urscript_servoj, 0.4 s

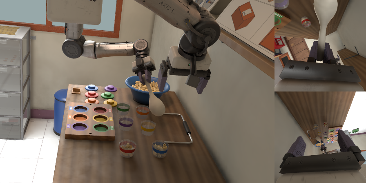R joints 46 113 -70 123 113 -60 -84, 255 -507 472, 2 31 -95, -100 7 0, 94. L joints -5 15 -16 110 63 -82 68, 345 78 251, -1 -80 -60, 73 -42 54, 18. Torso joints 630. Base. Camera -78 -1245 775, 26 88 -39, 96 -23 13
servoj([0.8036, 1.9806, -1.2206, 2.1444, 1.9699, -1.0514, -1.4606]) # right
rq_move(0) # right
servoj([-0.0831, 0.2577, -0.2777, 1.9228, 1.0972, -1.4288, 1.1915]) # left
rq_move(206) # left
set_torso([0.630])
set_base([0.000, 0.000, 0.0000])

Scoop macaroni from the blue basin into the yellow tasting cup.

servoj([0.8032, 1.9804, -1.2203, 2.1446, 1.9690, -1.0515, -1.4598]) # right
servoj([-0.1533, 0.3508, -0.1498, 2.0415, 1.0591, -1.4180, 1.2491]) # left
rq_move(255) # left
